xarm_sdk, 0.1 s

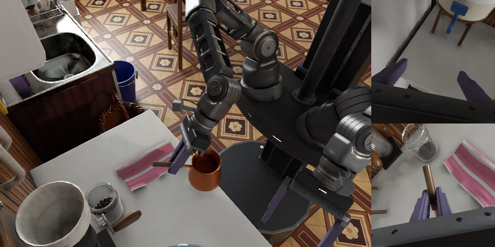R 581 -9 994, 61 -1 -79, -39 -87 -29, 15. L 480 311 1040, 61 15 -78, 24 -97 0, 110. Camera 785 322 1659, -38 -51 -77, -80 60 0
right.set_servo_cartesian([580.8, -9.4, 994.4, -160.0, -32.3, -35.2])
right.set_gripper_position(118)
left.set_servo_cartesian([479.9, 311.3, 1039.7, 179.9, -39.1, 14.2])
left.set_gripper_position(850)

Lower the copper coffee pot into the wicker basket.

right.set_servo_cartesian([550.3, -56.1, 996.7, -162.5, -31.3, -37.0])
right.set_gripper_position(0)
left.set_servo_cartesian([479.8, 311.3, 1039.8, 179.9, -39.1, 14.2])
